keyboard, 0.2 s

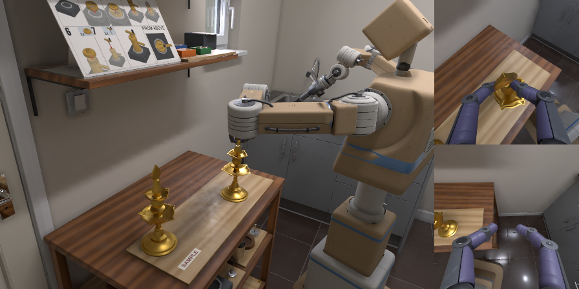R 402 372 1394, -58 71 40, 57 0 82, 33, tips 0 -25 146, 0 24 146. L 111 474 1127, -17 77 61, 97 4 23, 11, tips 0 13 145, 0 -14 145. Base. Camera 1550, 2 40 92, 100 -4 0

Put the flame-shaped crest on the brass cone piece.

L> f2 x10
